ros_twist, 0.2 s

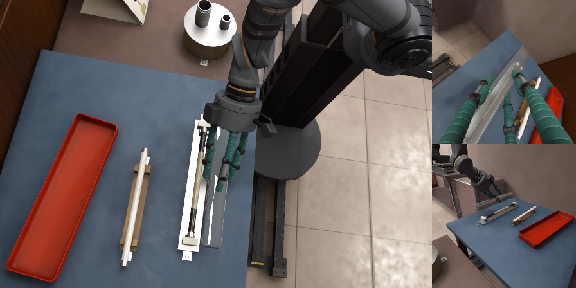R 441 -360 956, 70 -3 -71, 71 -1 70, 52. Camera 661 -477 1754, -35 12 -93, -9 98 16

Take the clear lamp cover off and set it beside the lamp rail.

twist: {linear: {x: 0.004, y: 0.139, z: -0.086}, angular: {x: 0.00, y: 0.00, z: 0.00}}
gripper: {position: 0.046}
